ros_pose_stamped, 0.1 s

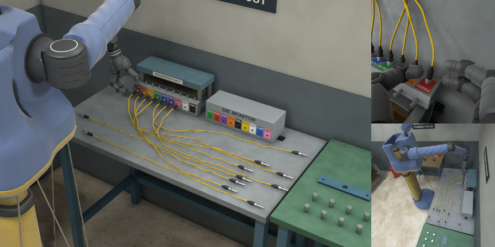R 848 5 59, -8 -40 -92, 0 92 -40, 32, tips 0 -28 159, 15 26 160, -15 27 160. Base. Camera -1208 -1220 1414, 76 35 -55, 41 -91 0
pose: {position: {x: 0.8482, y: 0.0046, z: 0.0586}, orientation: {x: -0.006, y: -0.979, z: 0.202, w: 0.037}}
gripper: {position: 0.0318}
thumb: {thumb_x: 0.0000, thumb_y: -0.0275, thumb_z: 0.1588}
index: {index_x: 0.0152, index_y: 0.0262, index_z: 0.1600}
middle: {middle_x: -0.0152, middle_y: 0.0274, middle_z: 0.1605}
base: {forward: 0.0000, left: 0.0000, turn_left: 0.000}

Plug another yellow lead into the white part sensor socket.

pose: {position: {x: 0.8090, y: 0.0220, z: 0.0657}, orientation: {x: 0.114, y: -0.978, z: 0.171, w: 0.034}}
gripper: {position: 0.0314}
thumb: {thumb_x: 0.0000, thumb_y: -0.0281, thumb_z: 0.1588}
index: {index_x: 0.0152, index_y: 0.0268, index_z: 0.1601}
middle: {middle_x: -0.0152, middle_y: 0.0267, middle_z: 0.1604}
